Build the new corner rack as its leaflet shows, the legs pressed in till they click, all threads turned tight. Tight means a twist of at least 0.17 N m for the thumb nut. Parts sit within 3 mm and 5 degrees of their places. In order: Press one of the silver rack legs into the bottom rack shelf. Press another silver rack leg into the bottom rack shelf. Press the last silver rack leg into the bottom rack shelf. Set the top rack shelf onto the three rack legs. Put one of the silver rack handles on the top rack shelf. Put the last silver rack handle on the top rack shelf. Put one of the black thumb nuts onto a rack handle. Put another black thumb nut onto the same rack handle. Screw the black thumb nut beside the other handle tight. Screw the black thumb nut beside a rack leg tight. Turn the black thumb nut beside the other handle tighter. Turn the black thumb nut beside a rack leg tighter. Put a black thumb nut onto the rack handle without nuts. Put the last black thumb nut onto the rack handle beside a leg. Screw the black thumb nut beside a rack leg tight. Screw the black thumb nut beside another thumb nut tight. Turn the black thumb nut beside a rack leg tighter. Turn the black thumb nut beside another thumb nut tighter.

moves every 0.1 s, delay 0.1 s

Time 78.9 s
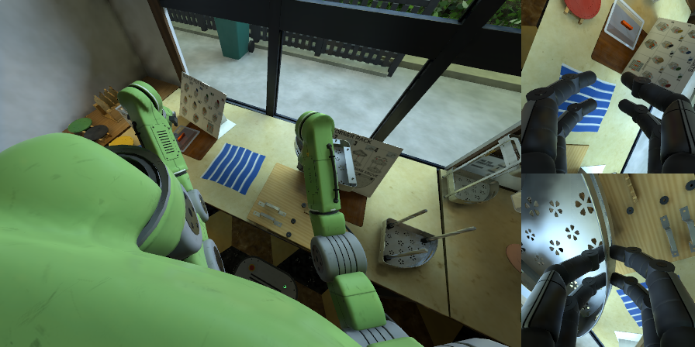C558 R554640339522596517427528438000t519495646i518508646m482508646r482495646e548613257 L411625379479585549500450587027t518521647i518479647m482479647r482521647e451616291

R547498474499486500500
R547499475498486500500
R547499476498486500500
R548498477499486500500
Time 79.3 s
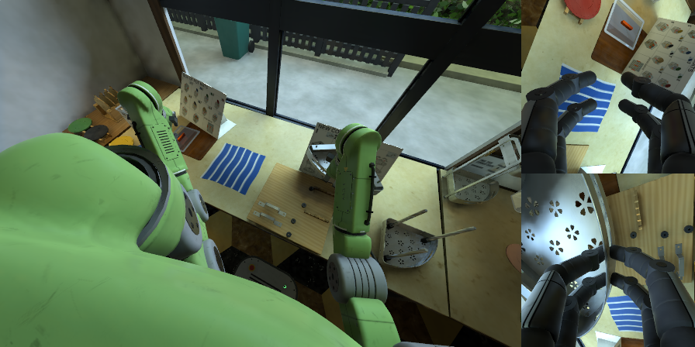C558 R574640329516597519441525423000t519495646i518508646m482508646r482495646e555615248 L411625379479585549500450587027t518521647i518479647m482479647r482521647e450616291

R549498478500486500500
R550498478500486500500
R550499476500486499500
R550498475501486499500
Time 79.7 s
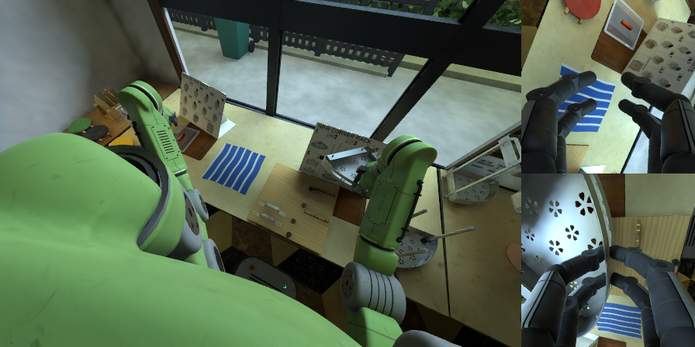C558 R595640320510597521459524412000t519495646i518508646m482508646r482495646e562614243 L411625379479585549500450587027t518521647i518479647m482479647r482521647e450616291

R550498474501486499500
R550498472502486499500
R549499469502486499500
R547499467502486499500
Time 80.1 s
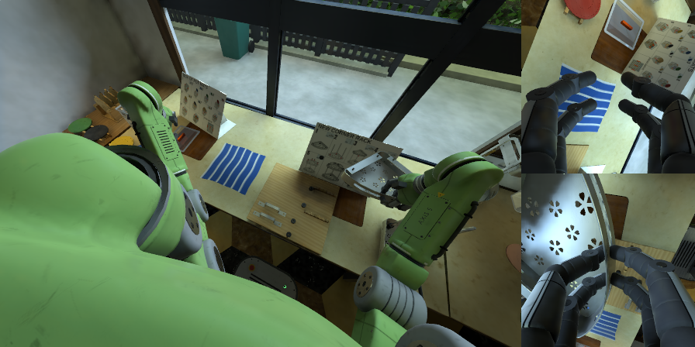C558 R617639309505597525479525406000t519495646i518508646m482508646r482495646e569612240 L411625379479585549500450587027t518521647i518479647m482479647r482521647e450616291

R544498467502486498500
R543497466502486498500
R541498466502486499500
R540499467502486499500
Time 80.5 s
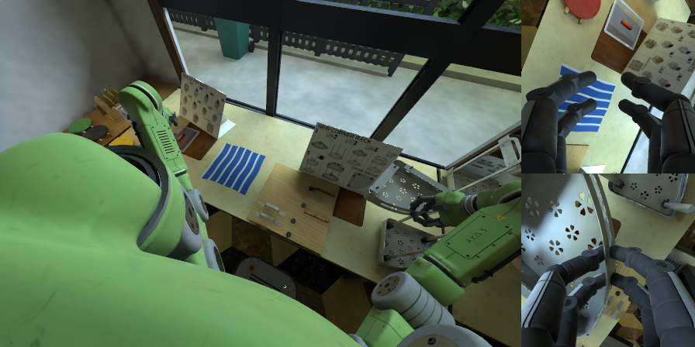C558 R636639295501596527499527404000t519495646i518508646m482508646r482495646e578608238 L411625379479585549500450587027t518521647i518479647m482479647r482521647e450616291

R539499468502486499500
R539498468502486499500
R540498469502487499500
R539499472502488499500
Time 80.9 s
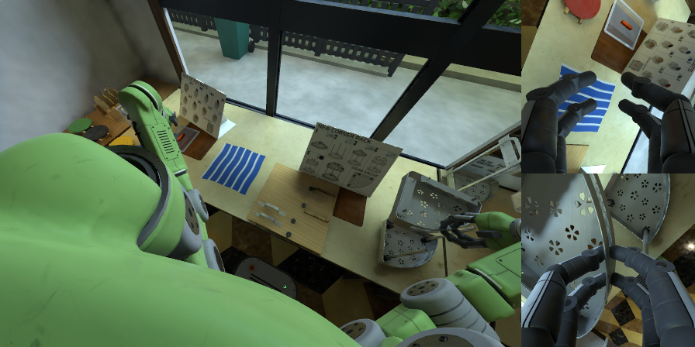C558 R653639281495596529520529406000t519495646i518508646m482508646r482495646e590601235 L411625379479585549500450587027t518521647i518479647m482479647r482521647e450616291

R534501476501491499500
R529504479501494499500
R526506481501497499500
R524507483
